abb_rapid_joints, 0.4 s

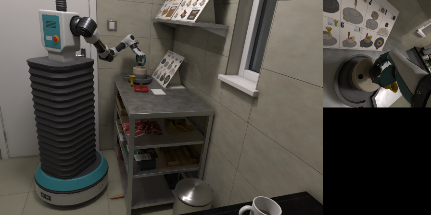R joints 48 -8 61 -44 -105 80, 581 -264 1002, 0 0 -100, 4 -100 0, 30, tips 13 24 124, 24 69 125, 6 68 125, -10 43 56, -22 41 51. Torso joints 406. Base. Camera -1176 -1222 1390, 86 35 -36, 41 -91 8
MoveAbsJ [47.5,-8.1,60.8,-44.2,-105.2,80.5], vmax, fine, tool0;
g_MoveTo 29.9;
Set_thumb [13.5,23.6,124.3];
Set_index [24.1,68.9,125.5];
Set_middle [5.7,68.1,124.7];
Set_ring [-9.6,42.6,56.1];
Set_little [-21.8,41.4,51.2];
Set_torso [406.1];
Set_base [0.0,0.0,0.0];

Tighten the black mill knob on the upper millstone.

MoveAbsJ [50.8,-7.8,54.6,-43.4,-108.0,89.0], vmax, fine, tool0;
g_MoveTo 14.9;
Set_thumb [19.3,41.6,119.3];
Set_index [23.0,60.4,123.3];
Set_middle [5.7,61.6,122.6];
Set_ring [-9.7,42.1,56.2];
Set_little [-21.1,40.6,51.8];
